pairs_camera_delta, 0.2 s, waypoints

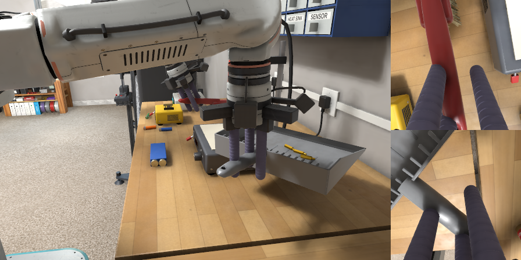R 93 68 478, 7 92 38, 70 23 -68, 34. L 1 -82 957, 43 83 36, 14 34 -93, 34. Camera 357, -1 -94 -34

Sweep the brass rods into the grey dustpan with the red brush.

R: position x=-3 y=-3 z=+9 rotation rx=+0.6 ry=+8.0 rz=+2.9 grip=-9 | L: position x=+7 y=+12 z=+17 rotation rx=+0.1 ry=+0.2 rz=-0.6 grip=-9
